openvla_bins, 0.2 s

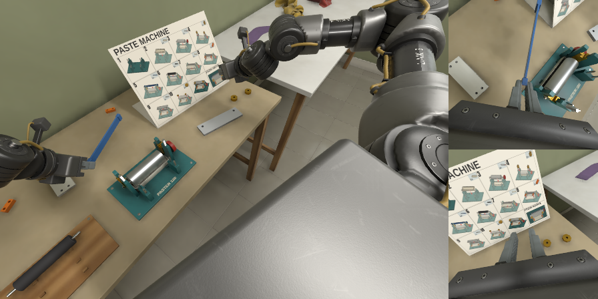R 4 -278 696, -43 -23 87, 85 -43 31, 24. L -381 43 551, 7 11 99, 99 12 -8, 9. Base. Camera 1394, 0 -58 -81

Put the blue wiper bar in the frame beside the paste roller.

128 128 128 128 128 128 55 132 130 124 128 140 146 0 128 128 128
